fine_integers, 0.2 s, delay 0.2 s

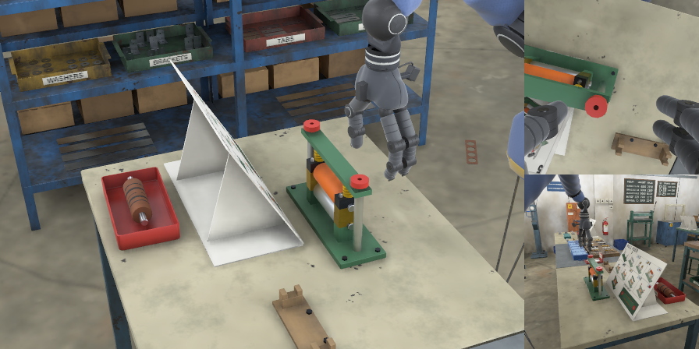R 643 -36 246, 1 0 -100, -3 100 0, 98, tips 0 -61 177, 15 60 178, -15 60 178. Base. Camera 1438 1013 1034, -39 -75 -54, -87 49 -3
64257,-3561,24611,-401,31300,-30,9845,0,-6115,17680,1517,5973,17847,-1517,5986,17801,0,0,0

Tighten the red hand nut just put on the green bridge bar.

60050,1786,27441,-412,31331,-49,9982,0,-6173,17676,1517,6058,17839,-1517,6071,17793,10,1,-2
